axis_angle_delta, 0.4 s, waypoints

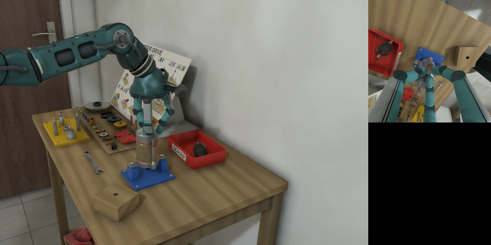R 564 -7 156, 5 0 -100, -98 18 -5, 13, tips 0 -15 153, 13 7 152, -13 7 153. Base. Camera 187 -659 494, 54 75 -39, 81 -58 2

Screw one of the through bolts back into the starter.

position: -0.1 0.0 -0.6; rotation: 0.07 0.00 -1.00 30.9; gripper: 0.0; thumb: 0.0 1.0 -0.4; index: -1.1 -0.6 -0.5; middle: 1.1 -0.6 -0.5
base: 0.0 0.0 0.0
